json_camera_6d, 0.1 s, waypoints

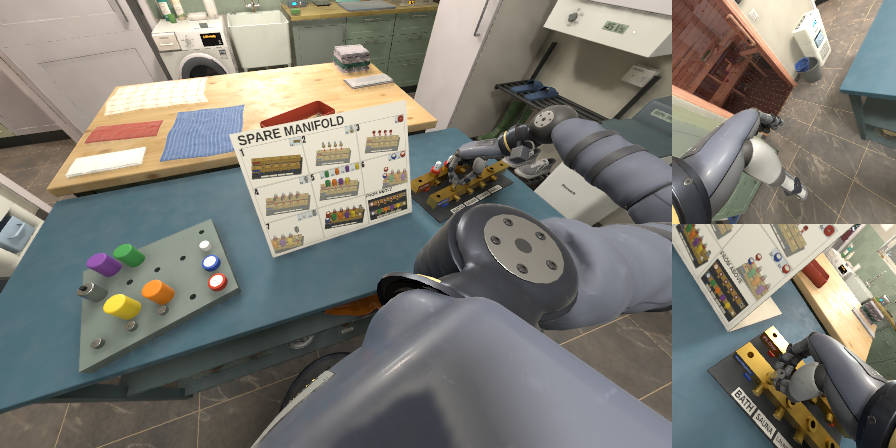R 354 -129 648, 0 61 79, -75 -52 40, 8, tips 15 35 124, 24 59 125, 5 58 125, -10 43 56, -22 41 51. L -568 410 46, 0 61 79, 96 22 -16, 96, tips 15 12 123, 21 -106 124, 4 -106 125, -13 -107 122, -28 -104 102. Base. Head -45 52. Camera 525, 0 -61 -79
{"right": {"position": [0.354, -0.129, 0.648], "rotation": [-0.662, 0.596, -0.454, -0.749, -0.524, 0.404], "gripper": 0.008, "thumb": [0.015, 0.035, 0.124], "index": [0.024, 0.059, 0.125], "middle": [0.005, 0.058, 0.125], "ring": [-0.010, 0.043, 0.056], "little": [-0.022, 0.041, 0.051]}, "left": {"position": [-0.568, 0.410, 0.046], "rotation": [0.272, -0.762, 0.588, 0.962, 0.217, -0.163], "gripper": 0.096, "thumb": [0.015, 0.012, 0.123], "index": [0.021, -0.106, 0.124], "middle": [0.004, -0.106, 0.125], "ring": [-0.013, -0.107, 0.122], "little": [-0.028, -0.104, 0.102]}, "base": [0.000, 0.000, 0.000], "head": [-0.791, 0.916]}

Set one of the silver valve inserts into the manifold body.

{"right": {"position": [0.354, -0.126, 0.652], "rotation": [-0.662, 0.596, -0.454, -0.749, -0.525, 0.404], "gripper": 0.000, "thumb": [0.017, 0.049, 0.120], "index": [0.023, 0.051, 0.123], "middle": [0.005, 0.052, 0.122], "ring": [-0.010, 0.043, 0.056], "little": [-0.021, 0.041, 0.051]}, "left": {"position": [-0.568, 0.411, 0.046], "rotation": [0.280, -0.760, 0.586, 0.960, 0.223, -0.170], "gripper": 0.096, "thumb": [0.015, 0.012, 0.123], "index": [0.021, -0.106, 0.124], "middle": [0.004, -0.106, 0.125], "ring": [-0.012, -0.107, 0.122], "little": [-0.028, -0.104, 0.102]}, "base": [0.000, 0.000, 0.000], "head": [-0.787, 0.915]}
